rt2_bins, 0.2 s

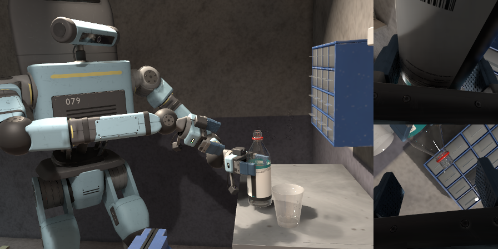R 624 222 1150, 30 87 -39, -72 48 51, 94. L 684 342 1047, 98 21 -1, -21 98 3, 75. Camera 1451 -439 1376, -82 55 -17, 56 83 -6

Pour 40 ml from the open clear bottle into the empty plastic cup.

0 126 128 131 129 126 128 0 128 125 120 125 126 126 79
